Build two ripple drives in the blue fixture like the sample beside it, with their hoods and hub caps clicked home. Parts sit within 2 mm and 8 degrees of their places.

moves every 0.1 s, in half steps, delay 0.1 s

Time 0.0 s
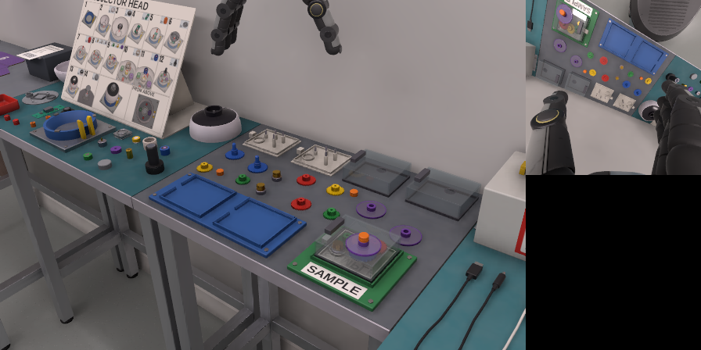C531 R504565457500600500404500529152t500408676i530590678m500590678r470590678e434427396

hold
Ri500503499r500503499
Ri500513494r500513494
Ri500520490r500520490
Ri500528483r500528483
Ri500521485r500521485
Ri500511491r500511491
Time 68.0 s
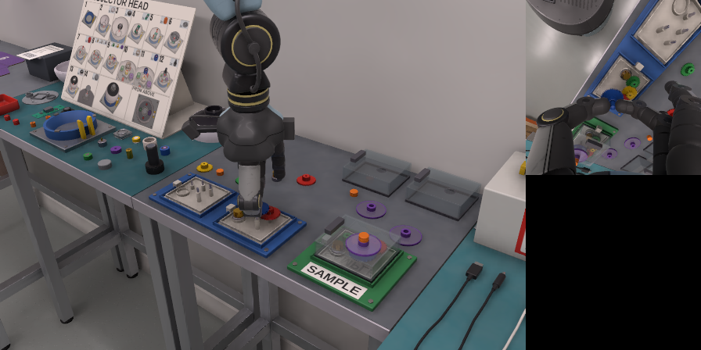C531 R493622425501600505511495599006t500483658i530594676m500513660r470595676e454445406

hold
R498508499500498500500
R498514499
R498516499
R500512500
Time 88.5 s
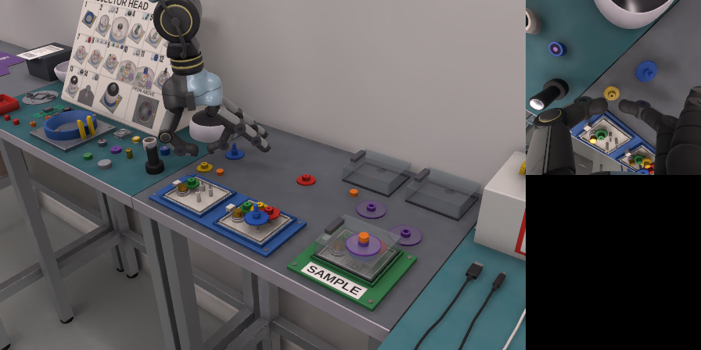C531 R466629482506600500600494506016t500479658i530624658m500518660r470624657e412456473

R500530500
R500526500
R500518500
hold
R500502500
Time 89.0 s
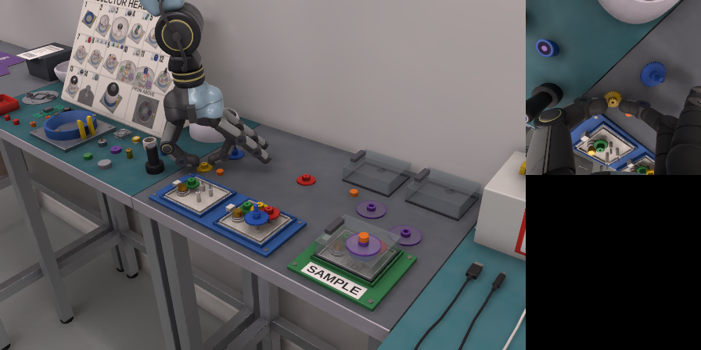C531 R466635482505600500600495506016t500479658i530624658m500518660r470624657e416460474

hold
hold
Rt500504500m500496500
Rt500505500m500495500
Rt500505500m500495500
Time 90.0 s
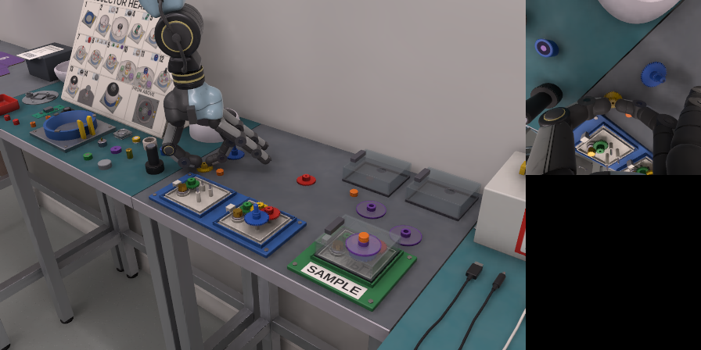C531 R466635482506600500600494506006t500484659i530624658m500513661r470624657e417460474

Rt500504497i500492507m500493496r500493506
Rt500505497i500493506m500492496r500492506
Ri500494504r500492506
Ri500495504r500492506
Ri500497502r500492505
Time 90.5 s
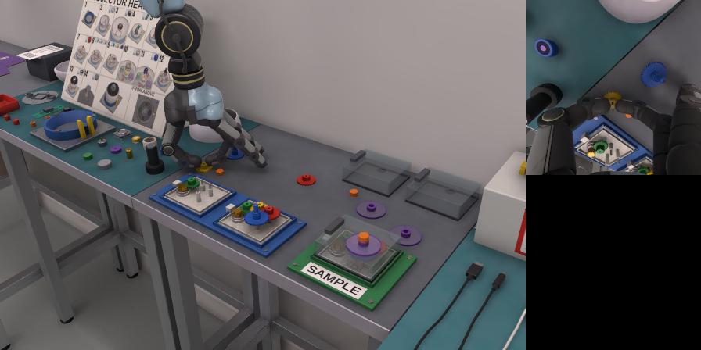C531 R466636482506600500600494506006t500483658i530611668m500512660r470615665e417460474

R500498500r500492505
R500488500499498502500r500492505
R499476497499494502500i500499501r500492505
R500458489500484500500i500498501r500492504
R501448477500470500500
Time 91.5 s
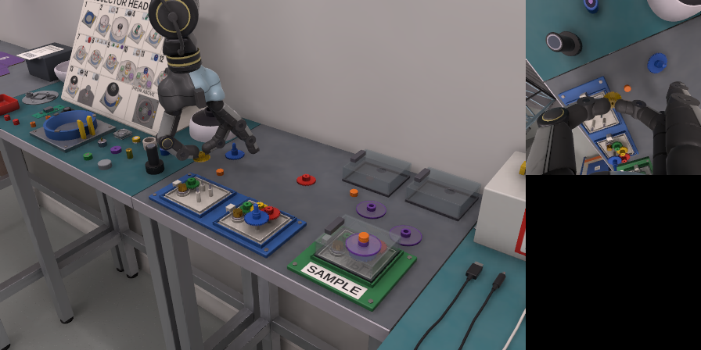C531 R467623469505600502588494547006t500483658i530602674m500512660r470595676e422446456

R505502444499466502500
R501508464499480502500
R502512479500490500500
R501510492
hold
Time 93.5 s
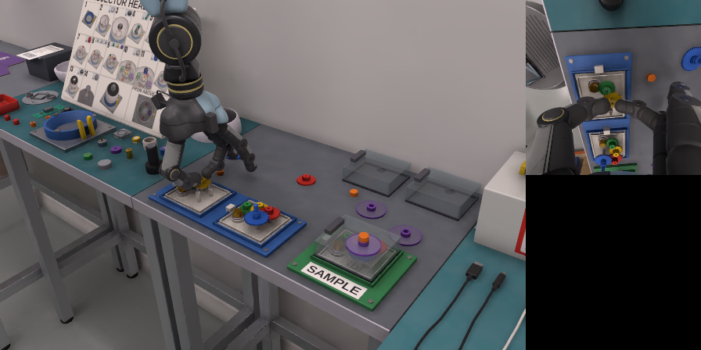C531 R467629457504600503572495569006t500483658i530603674m500512660r470595676e438448444

Rt500498500m500502500
R500498500t500496500i500510494m500505500r500512494
R500488500i500516489m500505500r500520489
R500478500t500498500i500517488r500520488
R510474502500498500500r500516489
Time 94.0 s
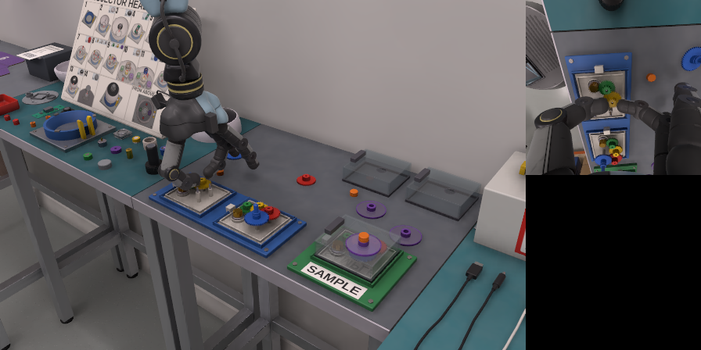C531 R468629457504600503572495569013t500480658i530611669m500516660r470605671e438447444

R528478505500496500500i500507495r500511491
R556486510500490500500i500505496r500507494
R582494516500486500500i500505495r500504496e513516512
R605498518500480500500e526528510
R618500523500474500500i500503497e539534505
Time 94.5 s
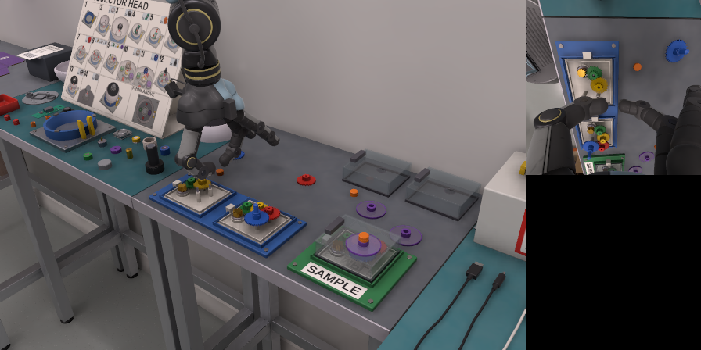C531 R478624458504600503568495573015t500479658i530621660m500518660r470623658e436446444

R623500521500470500500i500502498r500501499
R623500521500472500500
R609500518500478500500
R591502515501482498500
R562504512501488498500
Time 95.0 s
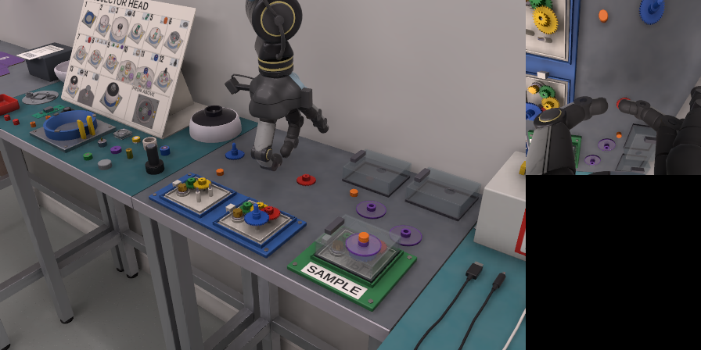C531 R507624464502600503549496587015t500479658i530624657m500518660r470624657e447456444

R538510507
R517518505
R506524502
R500518500
hold
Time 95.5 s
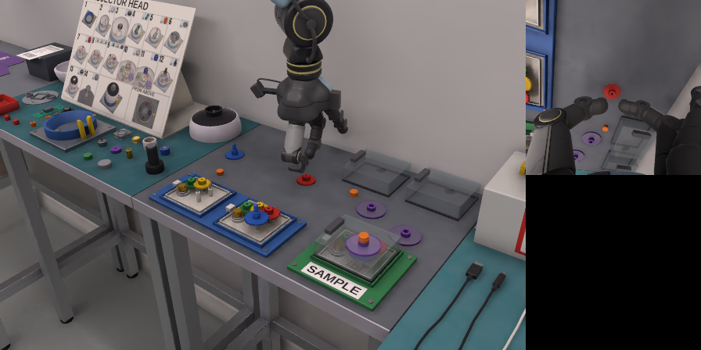C531 R517628466502600504545496589015t500479658i530624657m500518660r470624657e453463444

R498500499
hold
hold
R500508500500498500500
R500516500
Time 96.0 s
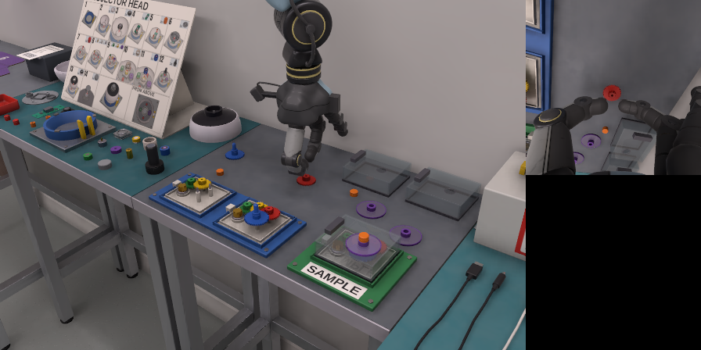C531 R517629466502600504545495589015t500479658i530624657m500518660r470624657e453463444

R500528500
R500530500
R498526499
R498518499
R500508500
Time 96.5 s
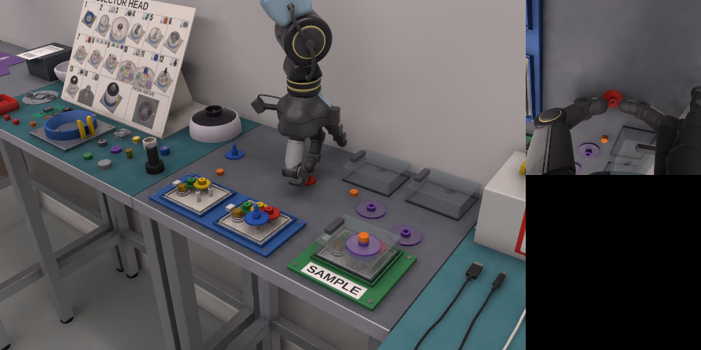C531 R517635466502600504544496590015t500479658i530624657m500518660r470624657e456467445

R500502500
hold
hold
Rt500504500m500497500
Rt500505500m500495500
Rt500505500m500495500
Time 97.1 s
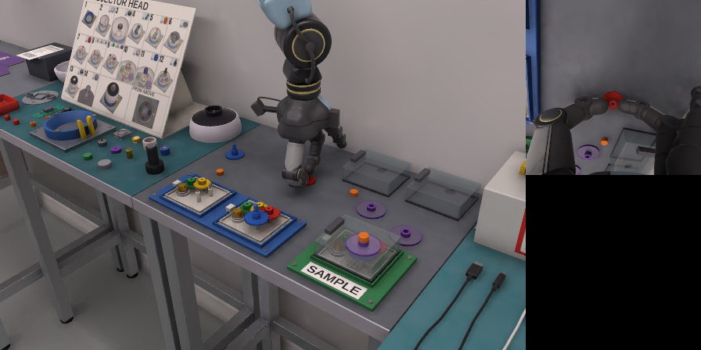C531 R517636466502600504544496590013t500481658i530624657m500517660r470624657e457468445

Rt500504500m500495500
Rt500504500m500495500
Rt500499499m500498499
Rt500501498i500497503m500496497r500497503
Ri500495505m500495497r500495505
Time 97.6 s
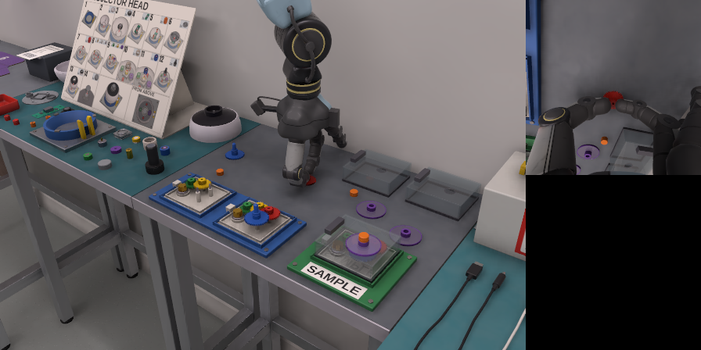C531 R517636466502600504544495590006t500484658i530624657m500513661r470624657e457468445

Rt500504498i500493506m500494497r500493506
Ri500492506r500492506
Rt500505498i500492506m500493497r500492506
Ri500492506m500492496r500492506
Ri500492505r500492505
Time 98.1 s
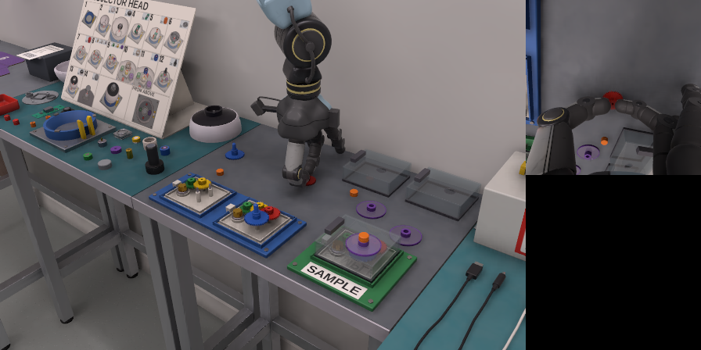C531 R517636466502600504544496590006t500484658i530614665m500513660r470614665e457468445

R500498500i500492505r500492505
R500488500i500492505r500492505
R496474499t500505497i500492505r500492505
R484454496501494498500i500493504r500493504
R468442489500490500500
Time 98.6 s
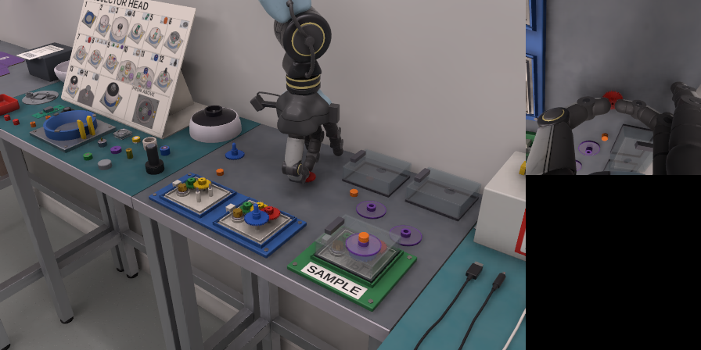C531 R516632465503600504544495590006t500484658i530602674m500512660r470602673e456466445

R436444481500484500500
R408460472499478502500i500498501r500498501
R389478466497474501500e458444477
R383492464497474501500e462454481
R382500466499474502500e469462481
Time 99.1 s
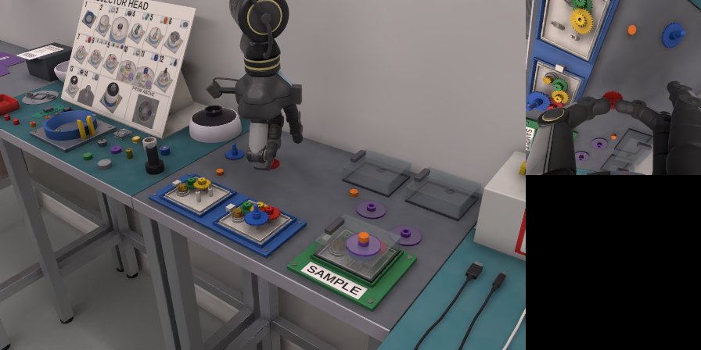C531 R496622459502600504527496596006t500484658i530598675m500512660r470598675e446451438

R389500466499476502500e478466480
R409502470499482502500e483476484
R429504478499488502500e489484489
R458510487499494502500e497498497
R481510494e504504500
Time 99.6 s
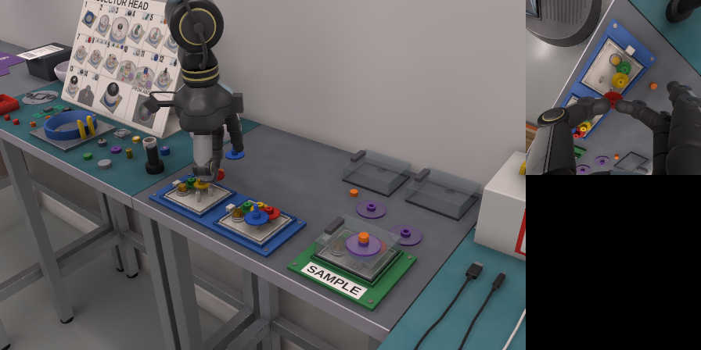C531 R473623452501600504511496599006t500484658i530598676m500512660r470598675e441443434

R494508500e506506502
R500504500e504502501
R500500500e502500501
hold
hold
R500508500
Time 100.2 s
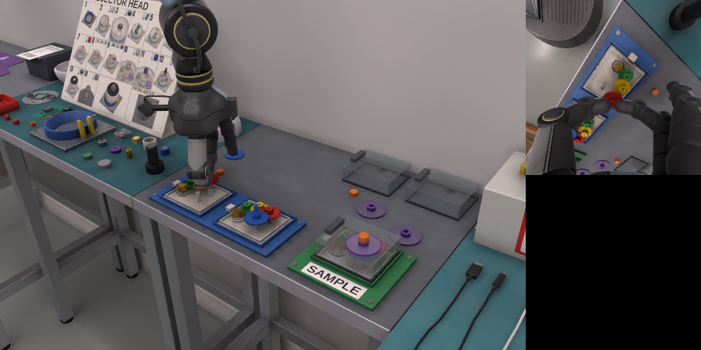C531 R471624452501600504511496599006t500484658i530598676m500512660r470598675e441444434

R499514502
R499516502
R499514502
R500512500
R500510500
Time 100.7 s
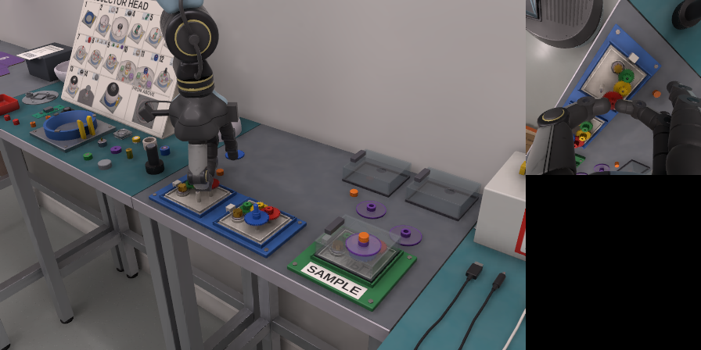C531 R471627452501600504511496599006t500484658i530598676m500512660r470598675e443446435

hold
hold
hold
Rt500503498m500496498
R500502500t500501500m500499500
Rt500499500m500501500
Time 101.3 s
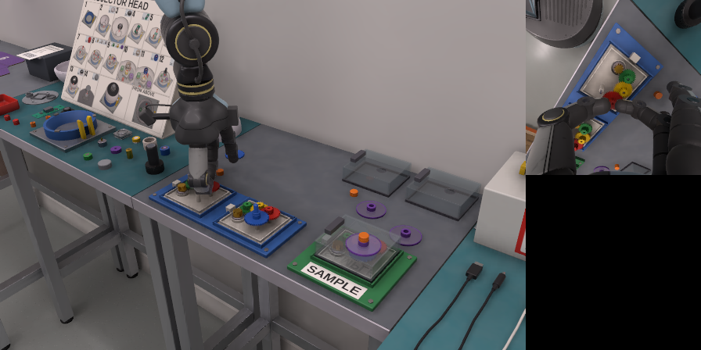C531 R471628452501600504511496599006t500484658i530598676m500512660r470598675e444447435

hold
Rt500498500m500502500
R500498500t500497500i500506497m500504500r500506497
R500490500t500496500i500515491m500505500r500515491
R499478502t500497500i500520487r500520487
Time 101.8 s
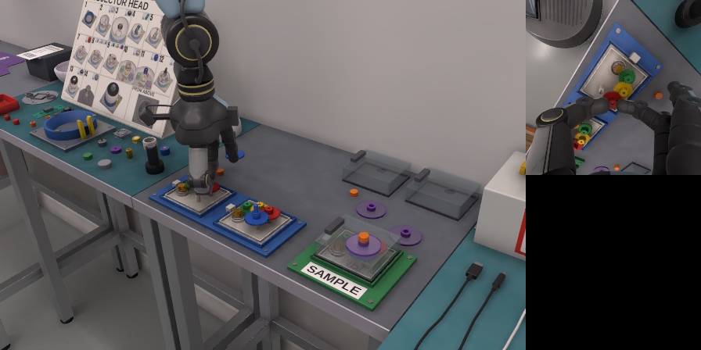C531 R471628452501600504511496599011t500481658i530601674m500515660r470601674e444447435

R501474509500502500500i500518487r500518487
R504478521500504500500i500512490r500512490
R512486546500510500500i500507494r500507494
R516492569500516500500i500504496r500504496
R519496594500526500500i500503498r500503498
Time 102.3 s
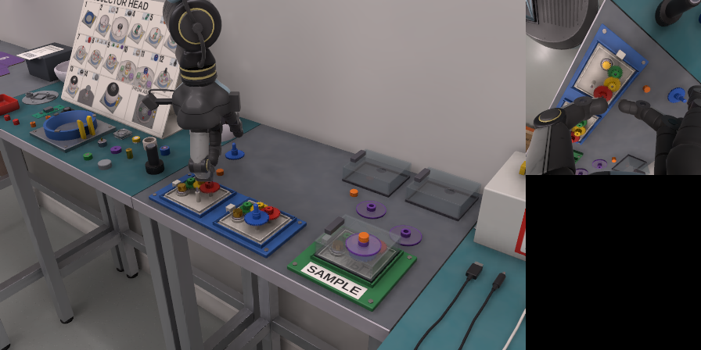C531 R473623458501600504516496599016t500479658i530622659m500518660r470622659e440444437

R522500606500534500500
R524500613500536500500
R523500610501534498500
R520500596501528498500
R516504578501520498500
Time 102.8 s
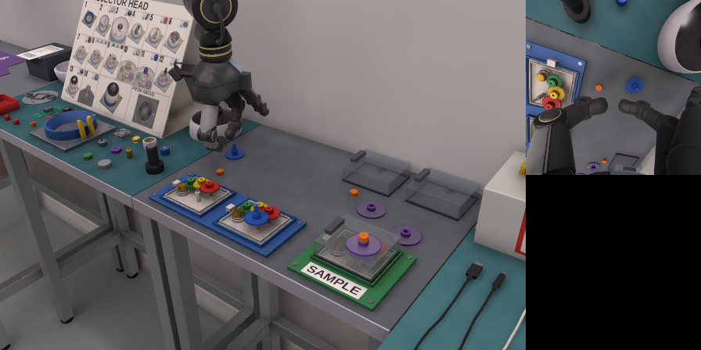C531 R478623482502600504541496591016t500479658i530625657m500518660r470625657e430451456

R513508553501512498500
R507512531501506498500
R503518514
R501522503
R501518498
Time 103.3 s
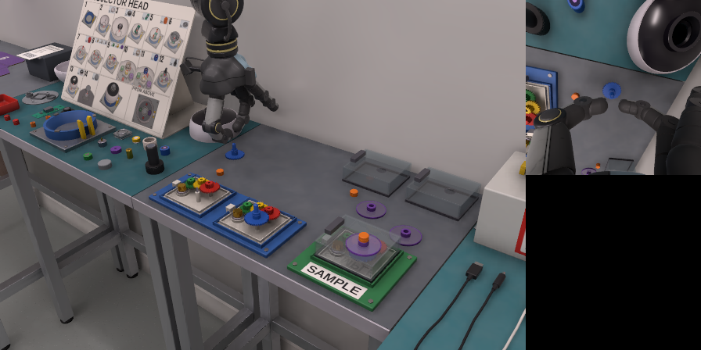C531 R481626495503600503550496586016t500479658i530625657m500518660r470625657e426457465

hold
hold
R500498500
hold
R500504500
R500512500
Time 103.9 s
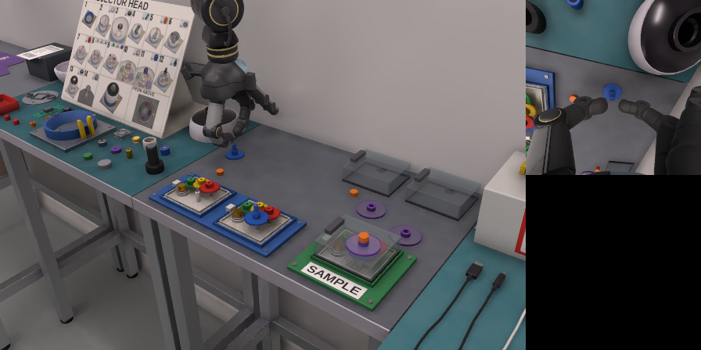C531 R481628495503600503550495587016t500479658i530625657m500518660r470625657e428458465

R500522500
R500528500502500501500
R500528500e514520508
R501522498e507516509
R500512500e502510505
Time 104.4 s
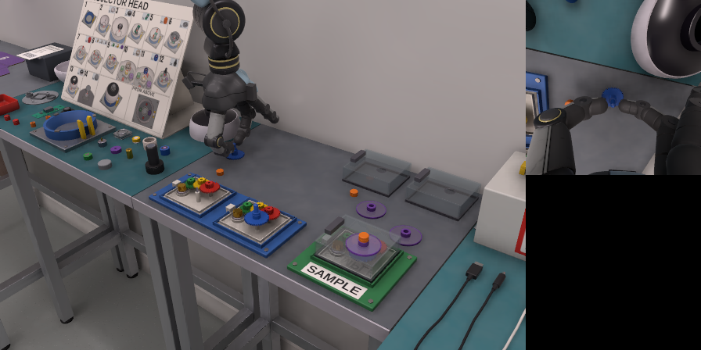C531 R481633495503600504550495586016t500479658i530625657m500518660r470625657e431462466

Re502504501
hold
R500500500
hold
Rt500502500m500498500
Rt500505500m500495500
